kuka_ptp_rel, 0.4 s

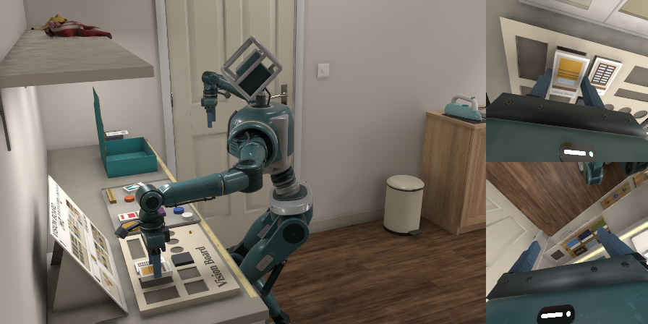R joints 125 88 -92 128 113 -115 45, 280 -360 204, 0 0 -100, 0 100 0, 110. L joints 71 95 -72 65 -88 90 -5, 291 709 62, 0 0 -100, 44 -90 0, 55. Torso joints 327. Base. Camera -56 1843 767, 8 -94 -33, -100 -8 -2

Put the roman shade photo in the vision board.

L: PTP_REL {A1 -0.60, A2 0.10, A3 -0.75, A4 0.13, A5 0.65, A6 -1.19, A7 0.01}
L: GRIP(45.2)
